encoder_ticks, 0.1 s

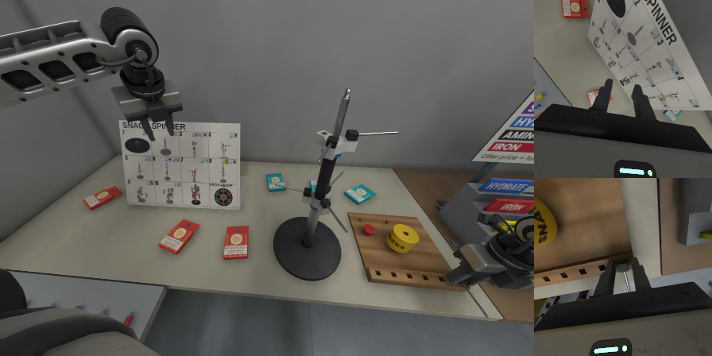R joints 96 61 -123 93 -89 61 17, 444 -358 40, 3 1 -100, 25 -97 0, 29. L joints 124 73 -108 109 -101 103 91, 424 427 303, 21 36 -91, 87 -50 0, 36. Torso joints 443. Base. Head 20 40. Camera 120 29 506, 72 26 -64, 34 -94 0
3143,2740,645,3110,1038,2736,2240,29,3463,2876,822,3287,901,3217,3078,36,443,0,0,2048,2275,2504

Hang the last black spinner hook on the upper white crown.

3143,2740,646,3109,1038,2737,2240,0,3463,2876,822,3287,901,3217,3078,36,443,0,0,2048,2274,2504
